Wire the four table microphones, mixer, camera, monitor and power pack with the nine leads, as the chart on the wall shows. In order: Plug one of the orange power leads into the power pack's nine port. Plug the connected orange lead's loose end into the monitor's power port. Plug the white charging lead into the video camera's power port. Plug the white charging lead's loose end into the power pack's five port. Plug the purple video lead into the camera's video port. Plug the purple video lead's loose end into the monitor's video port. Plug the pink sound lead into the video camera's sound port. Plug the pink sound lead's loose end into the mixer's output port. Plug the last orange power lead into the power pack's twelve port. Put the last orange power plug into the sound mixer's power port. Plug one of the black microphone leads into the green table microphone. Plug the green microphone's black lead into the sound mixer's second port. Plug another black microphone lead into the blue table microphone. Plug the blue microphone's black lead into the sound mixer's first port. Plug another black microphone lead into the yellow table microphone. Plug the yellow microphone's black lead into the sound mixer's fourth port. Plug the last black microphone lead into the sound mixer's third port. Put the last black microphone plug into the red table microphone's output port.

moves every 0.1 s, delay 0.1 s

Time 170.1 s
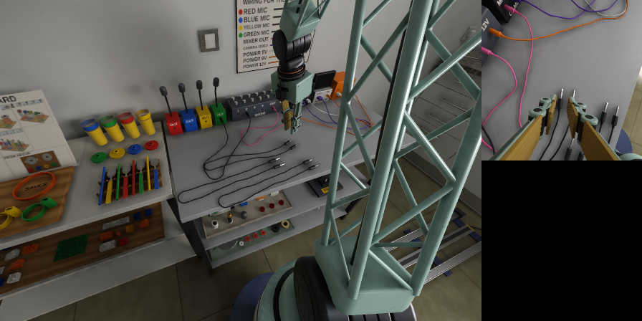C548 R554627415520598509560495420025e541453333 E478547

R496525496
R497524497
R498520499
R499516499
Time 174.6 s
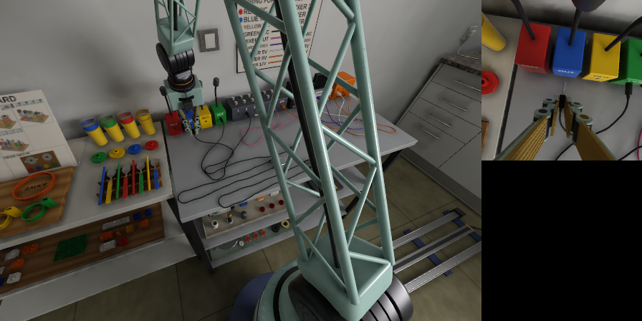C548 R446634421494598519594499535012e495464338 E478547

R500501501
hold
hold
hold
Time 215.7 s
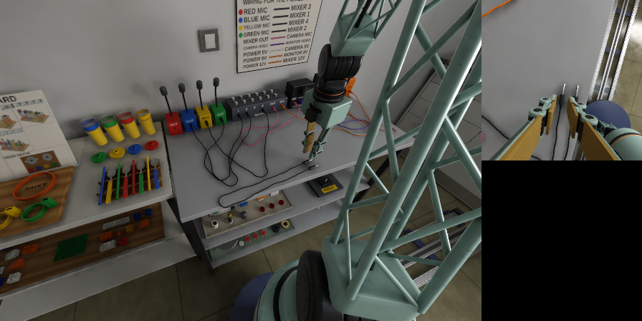C548 R569633385506600503546500411025e554448321 E478547

R497519499
R498516499
R500512499
R500508500
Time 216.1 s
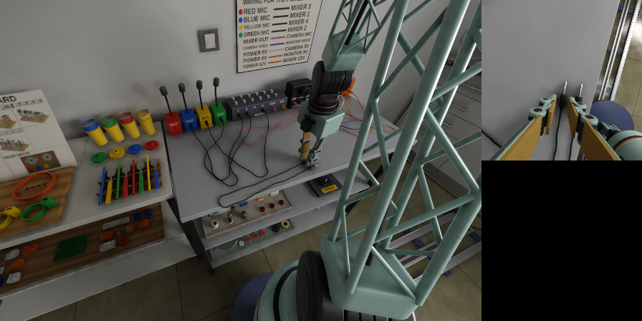C548 R568642384506600503547500411025e555452330 E478547

R500504500
hold
R500502500500500500490
R500502500500500500490
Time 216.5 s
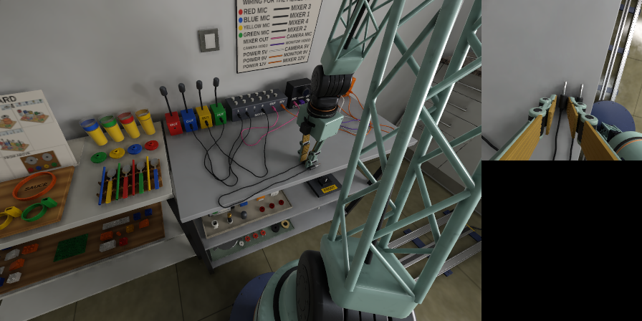C548 R568644384506600503547500411025e555453332 E478547

R500502500500500500490
R500502500500500500482
R500501500
hold
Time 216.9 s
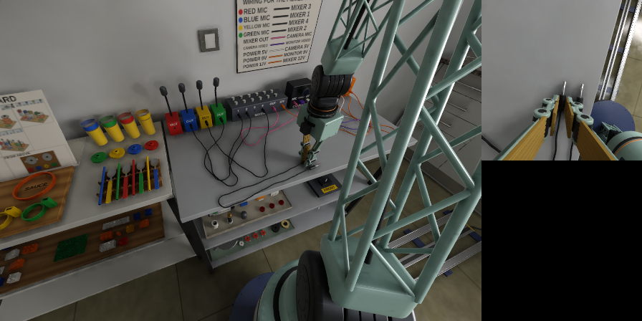C548 R568644384505600503547500411013e556453332 E478547

hold
hold
R500492500
R500482500500499500500
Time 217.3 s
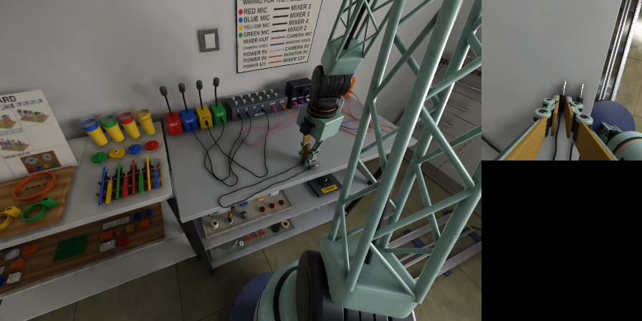C548 R568644384505600503547500411012e556453332 E478547

R498473502500494500500
R496469506500489500500
R491470513499485500500
R487475520499483500500
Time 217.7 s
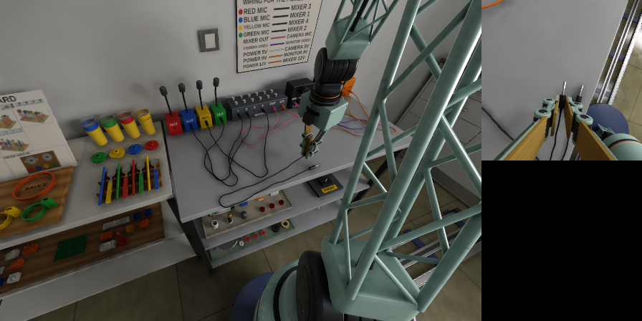C548 R567632386505600504557501418012e553448322 E478547

R483483526499482500500
R481488528500482501500
R479494530500482501500
R479497530501482501500
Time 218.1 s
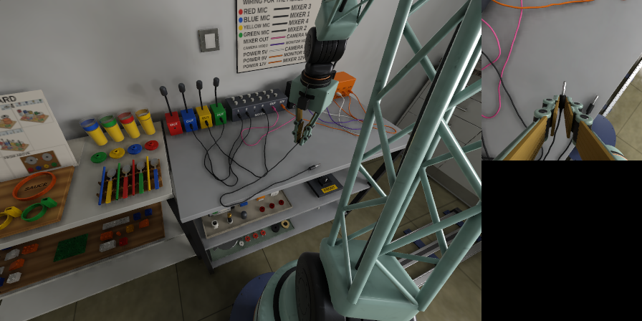C548 R559624397505600504577499436012e549447320 E478547

R479499531501482501500
R480500530501482501500
R479501531501482501500
R479501531502482501500
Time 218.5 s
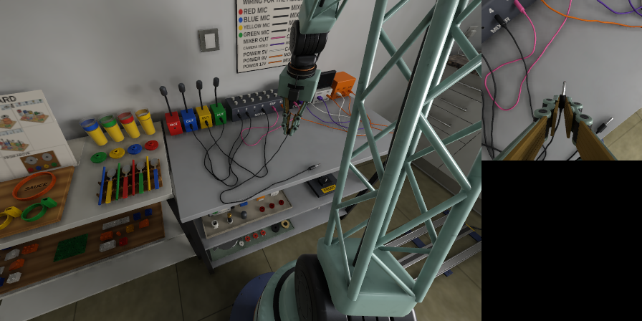C548 R550624410504600504592498460012e546450328 E478547

R479501530502482501500
R479500530501482502500
R480501531501483502500
R480501531501483501500
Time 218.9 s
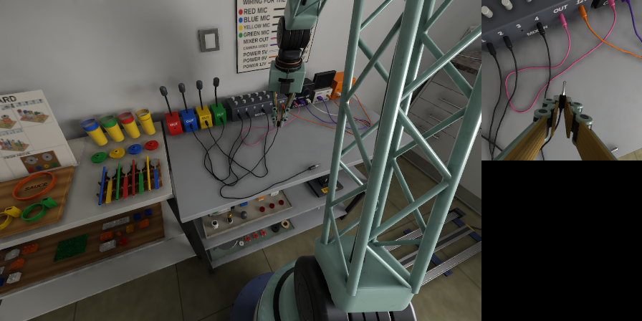C548 R541624424502600505599499487012e542455336 E478547

R479502530502482501500
R480504530502482501500
R481507530501482501500
R482510530501483501500
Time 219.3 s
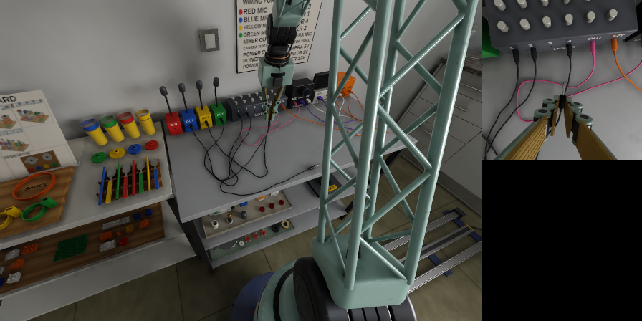C548 R532625437500600505599499514012e538460345 E478547

R484513527502485501500
R487514523502487501500
R491514518
R494514514
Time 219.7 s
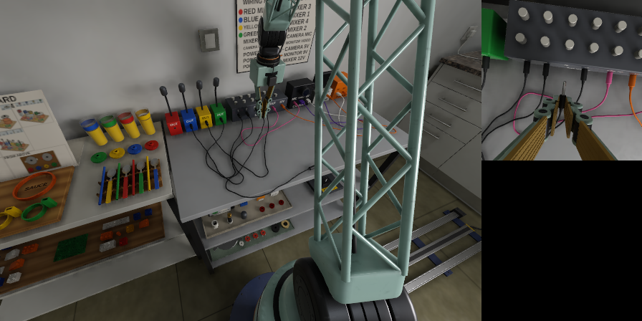C548 R525631448498600505594500535012e535467356 E478547

R497512509
R498509506501499500500
R499504503
R500501501501500500500
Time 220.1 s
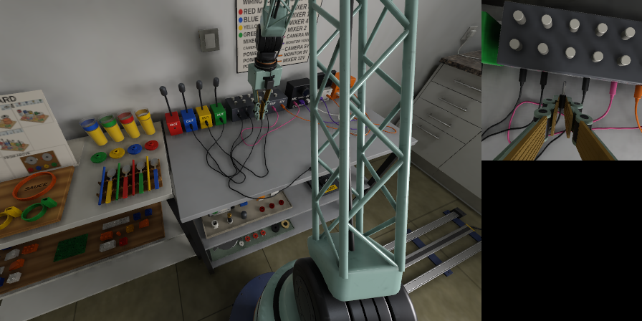C548 R524635452498600505593500536012e534471361 E478547

hold
R500499500
hold
hold
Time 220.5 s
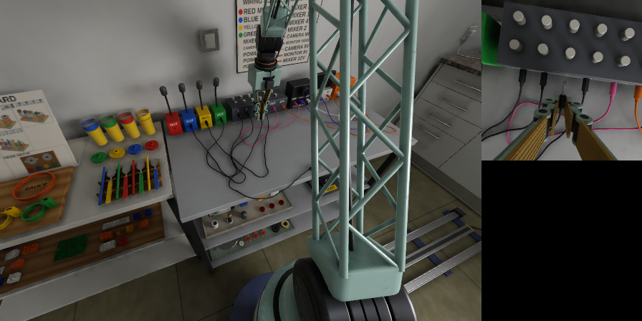C548 R524635452498600506593500536012e534471361 E478547

R499500503
R497500507
R497500508
R497501507
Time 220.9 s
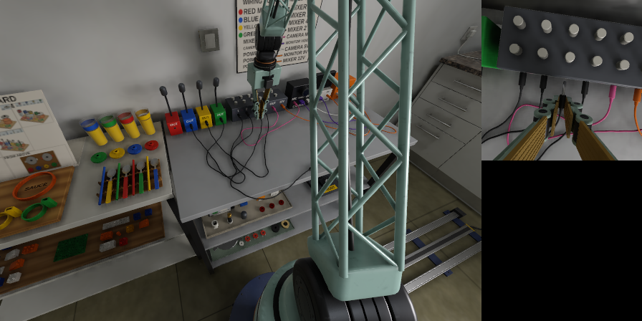C548 R523635454498600506593500536012e534472361 E478547

R497501508
R497500509
R497500510
R496500510
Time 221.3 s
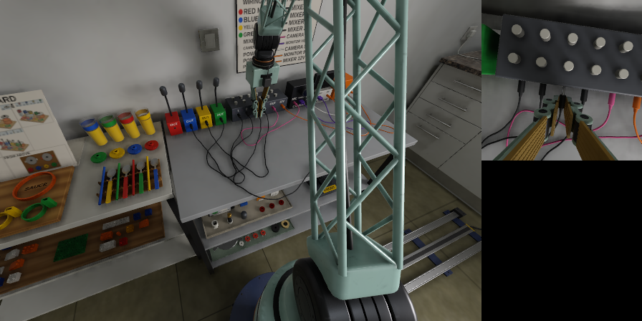C548 R522635458498600505593500536012e533474364 E478547

R496500511
R496500510
R495500513
R495500514
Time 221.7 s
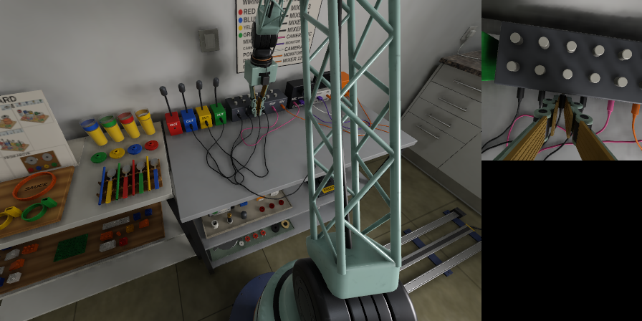C548 R520635461498600505593500536012e532476366 E478547

R497500509
hold
hold
R498500505
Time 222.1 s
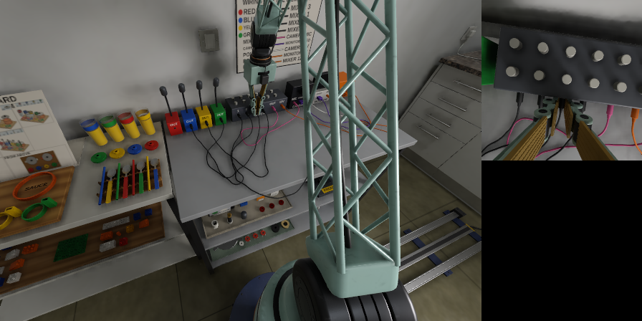C548 R520635462499600505593500536012e532477368 E478547

R499500503
R499500501
R500500500
R500500499
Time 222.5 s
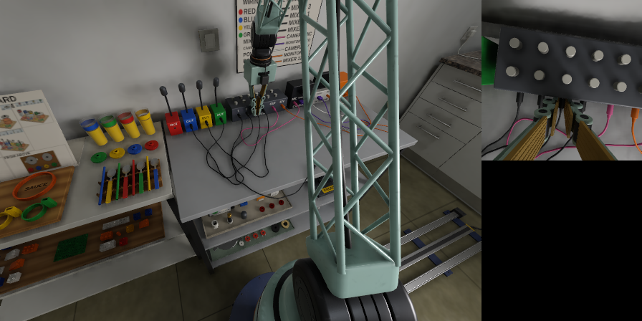C548 R520635462499600506594499535012e532476367 E478547

hold
hold
R500500499500500500513
hold
hold
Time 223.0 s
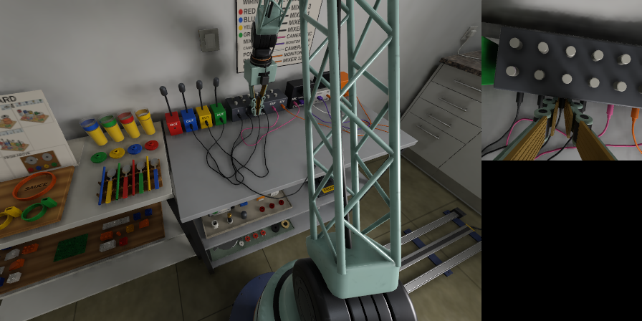C548 R520635462498600506594499535012e532476366 E478547

hold
hold
hold
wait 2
R501490498
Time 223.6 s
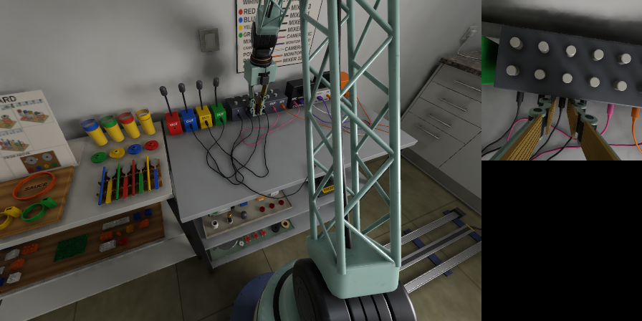C548 R520635462498600506594499535025e532476366 E478547

R502481494
R507475483
R512478472500502500500
R521484462501508500500
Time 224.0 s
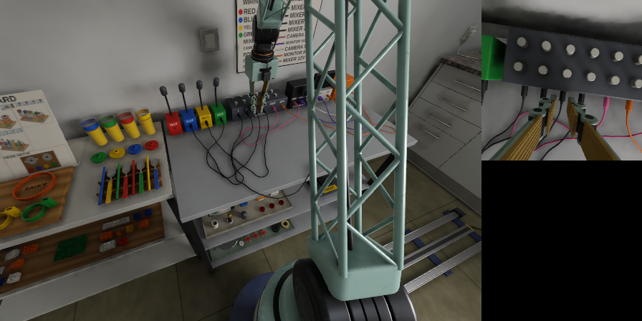C548 R521629458498600506594499535025e533471360 E478547

R529492459501513500500
R536497459501515500500
R539498461501515500500
R541499462501515499500
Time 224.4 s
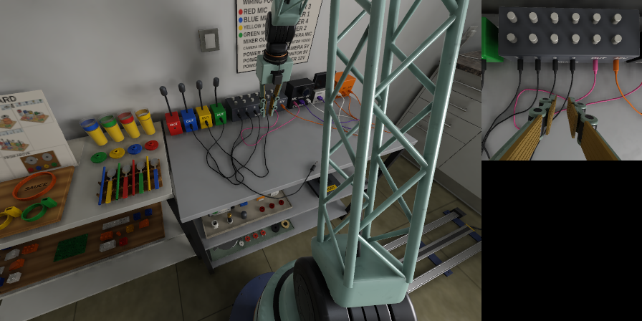C548 R533624441499599510598499519025e539460346 E478547

R542499463500515498500
R542499464500515498500
R542500465500515498500
R542500465500515498500
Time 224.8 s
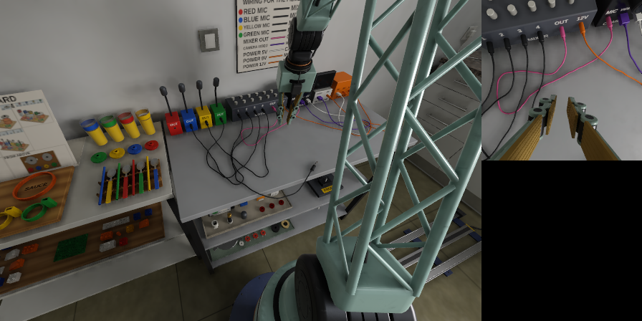C548 R552624425502599514600499496025e547453333 E478547

R542500464500515497500
R542500464500516497500
R542500465501516497500
R543500465500515497500
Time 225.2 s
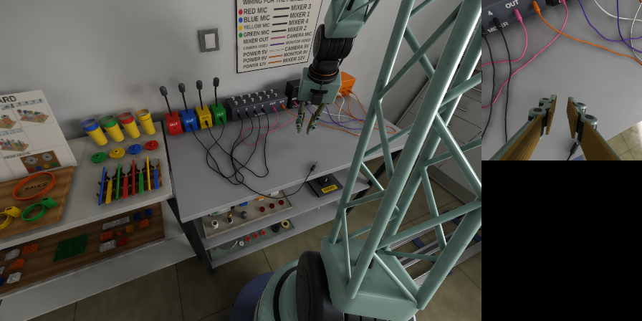C548 R570624409506599516596499474025e554449323 E478547

R542499464500515496500
R540500466500515496500
R536500469499514496500
R529500476499511497500
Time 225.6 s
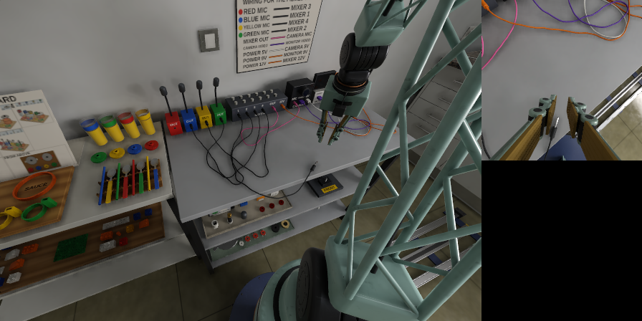C548 R588624394511598517588498453025e559445313 E478547

R520499484499507497500
R511500492498504497500
R504500498
hold
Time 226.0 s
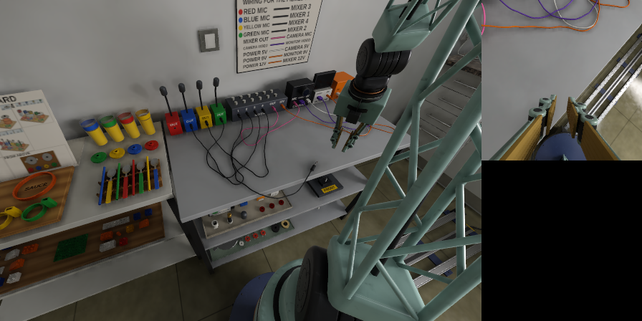C548 R597624385515598515582496443025e562444309 E478547

hold
B500501500
B500509500
B501523500
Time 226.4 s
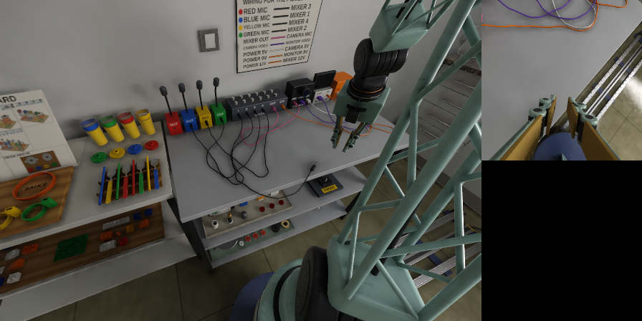C548 R597624386516598514582495442025e561444309 E478547

B501537500
B500544500
B501542500
B501531500
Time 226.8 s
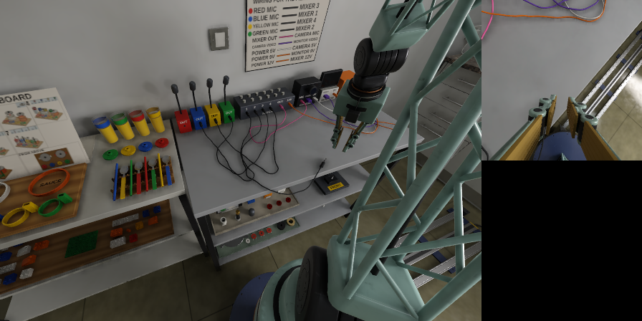C548 R598624386516598514582495442025e561445310 E478547

B500515500
hold
hold
hold
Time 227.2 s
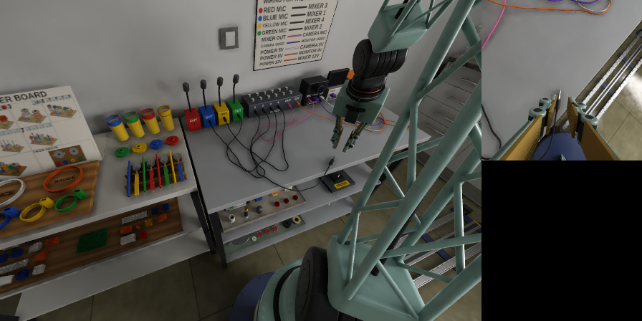C548 R598624385517597514582494442025e561444309 E478547

hold
hold
R498507498
R496515496
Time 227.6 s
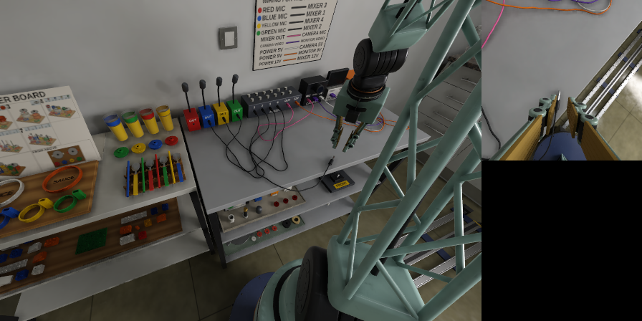C548 R598624386517598514582494442025e561445310 E478547

R495522495
R494525494
R494525495
R495523496
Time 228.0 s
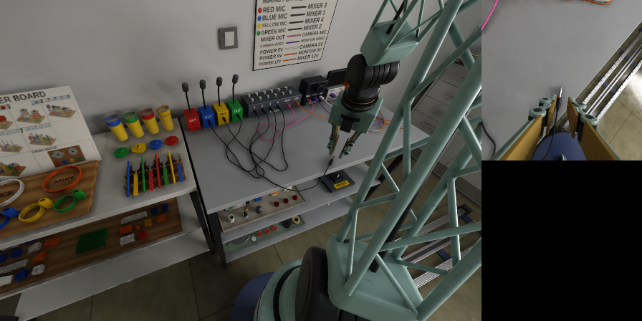C548 R596632383517598514581494442025e563447317 E478547

R497519497
R498516498
R499512499
R499509499
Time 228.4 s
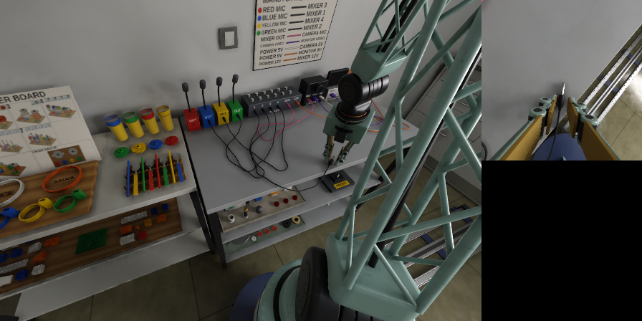C548 R594641382517598514581494442025e565451325 E478547

R500504500
R500501500
R500502500500500500475
hold
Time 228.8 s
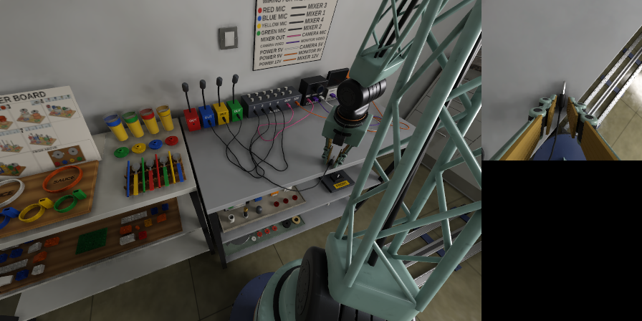C548 R594643382517598514582495442025e566452327 E478547

hold
hold
hold
hold
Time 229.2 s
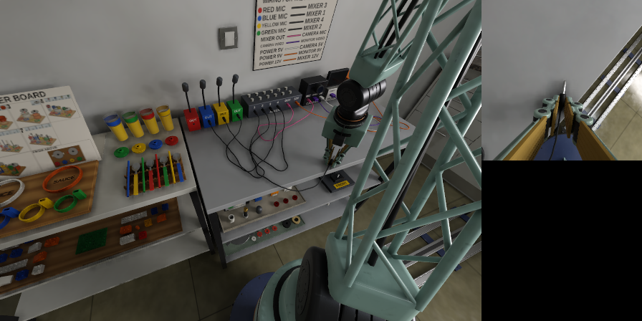C548 R594644382516598514582495442013e566452327 E478547

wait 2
R501491500
R501480501
R495469501500497500500
R487465503500494500500
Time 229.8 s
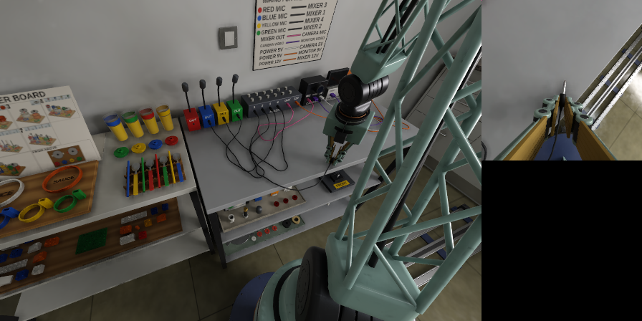C548 R594639382517598515582495442012e565450323 E478547

R472467505500492501500
R459476510500491501500
R451487512499490501500
R447495512500490502500
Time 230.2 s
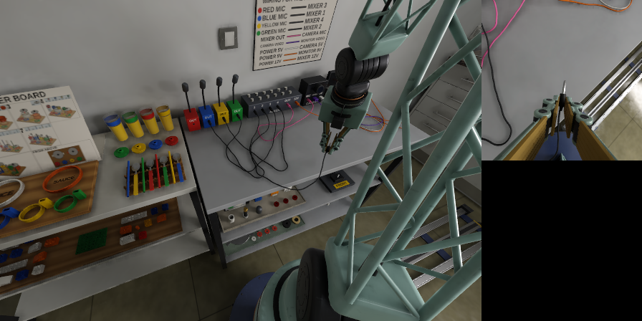C548 R583625385516597516587494452012e555444309 E478547

R446500512500490503500
R446501511500489504500
R446502511500489504500
R446503512500490504500
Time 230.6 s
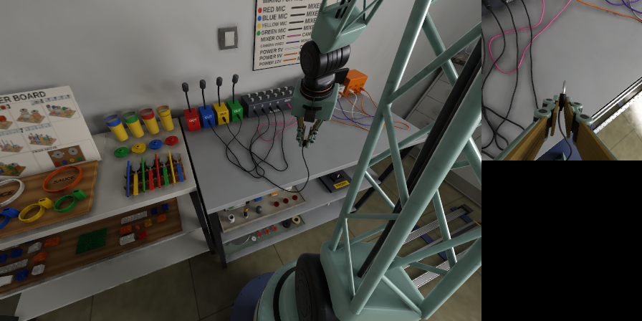C548 R560623390514597518593493465012e546443309 E478547

R445503512500490504500
R446502511500489504500
R446501511500489504500
R446502512500490504500
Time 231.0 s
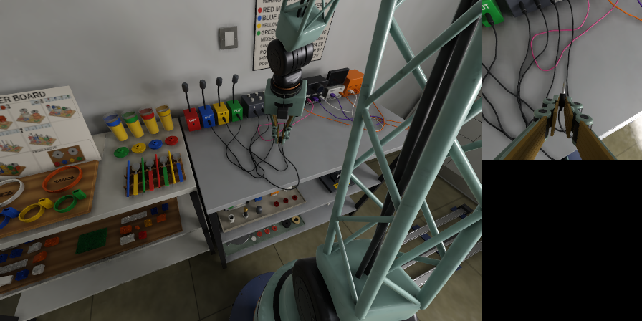C548 R537624395511597520598494480012e537444312 E478547

R446503512500490504500
R446502512500489503500
R446501511500489503500
R446501511500490504500
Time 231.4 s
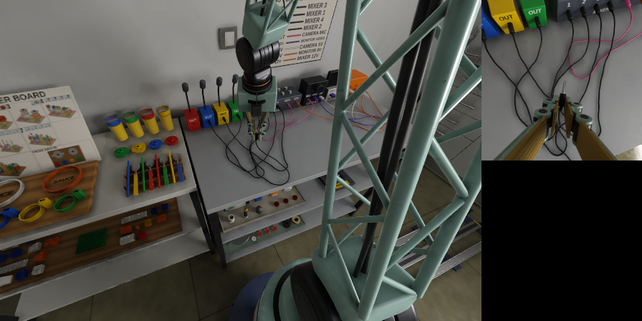C548 R513624401506598521600495494012e528446316 E478547

R447502512500490504500
R446502512500489503500
R446501512500490503500
R446501512500490503500
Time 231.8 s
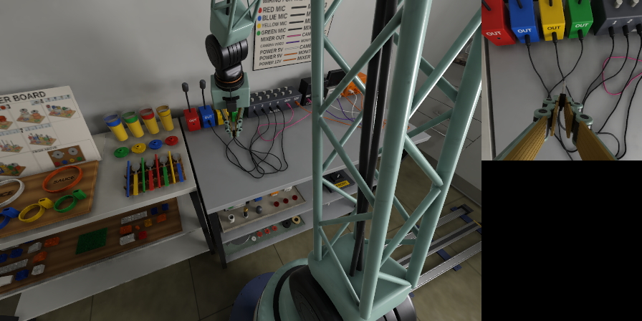C548 R490624406502598521599496510012e518449320 E478547

R447502513500490503500
R449504514500490503500
R453506514500491503500
R459510515501491503500
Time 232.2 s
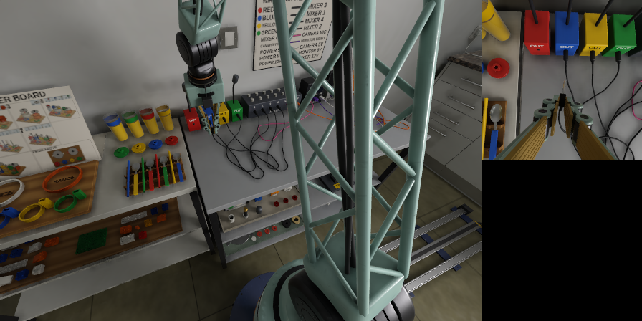C548 R467624411498598520597497524012e508454325 E478547

R467514516501492503500
R475516516501494503500
R484517515
R491516513
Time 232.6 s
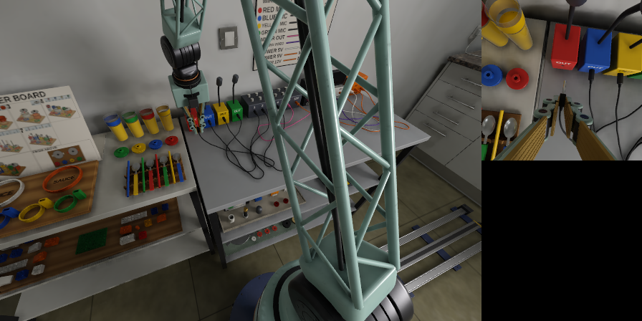C548 R452629418495598519594498535012e499460333 E478547

R495513510
R498510507
R499505504
hold
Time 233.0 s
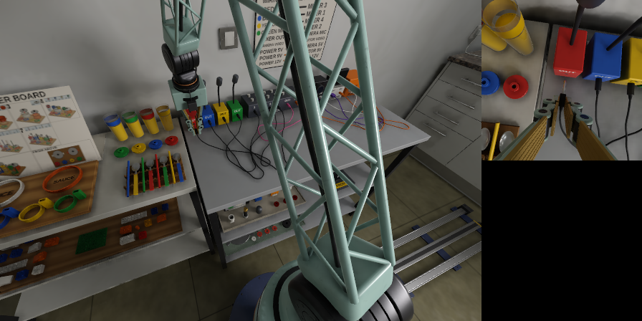C548 R449635422493598520594499535012e496464339 E478547

hold
hold
R499499504
R498498508
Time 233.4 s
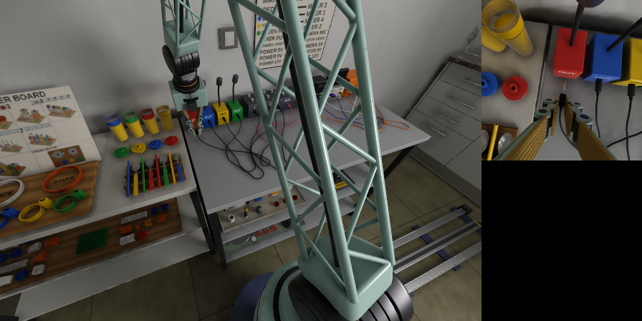C548 R449635423493598520594499535012e496464339 E478547

R498499508
R498500507
R497500508
R496500509
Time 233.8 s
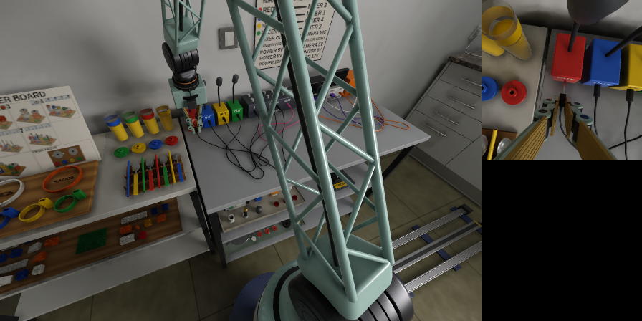C548 R448635426493598520594499535012e496466340 E478547

R496500511
R496501510
R496501511
R496500511
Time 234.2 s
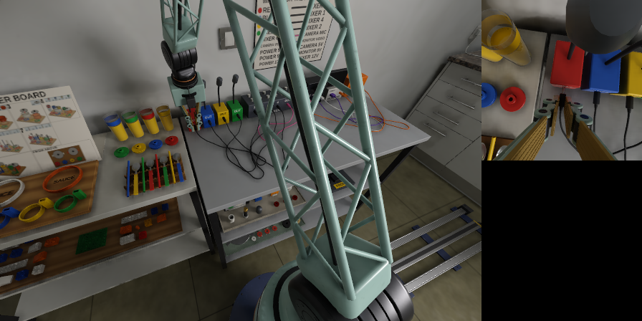C548 R447635430493598520593499535012e495467343 E478547

R495500513
R495500513
R496500510
hold
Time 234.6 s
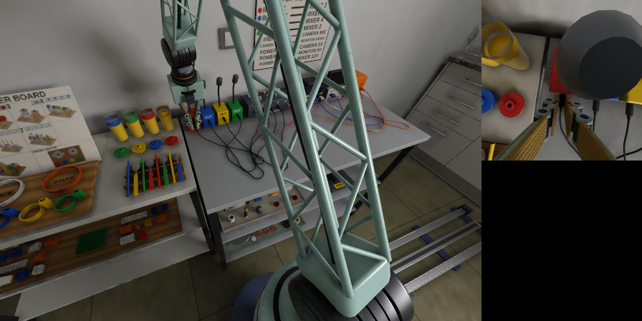C548 R445635433494598518594499535012e494469345 E478547

hold
R498500504
R499500503
R500500501
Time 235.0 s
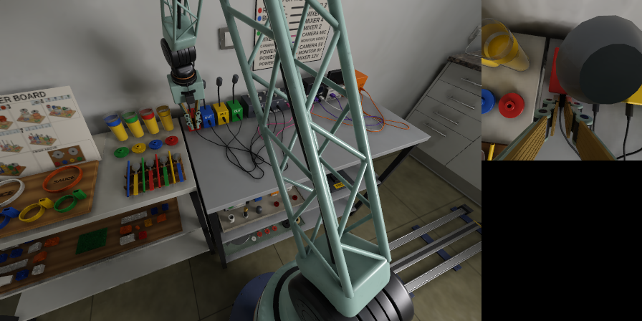C548 R445635433494598518593499536012e494469345 E478547

R500500500
hold
R500500499
hold
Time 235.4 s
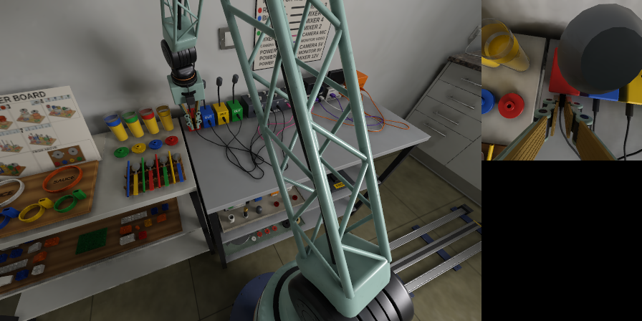C548 R446635433493598520593499535012e494469344 E478547

hold
R501500499500500500513
hold
hold
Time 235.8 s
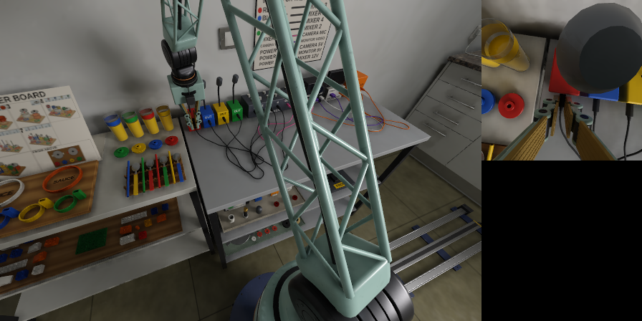C548 R446635433493598520593500536012e494469344 E478547

hold
hold
hold
R501495498
R502487496
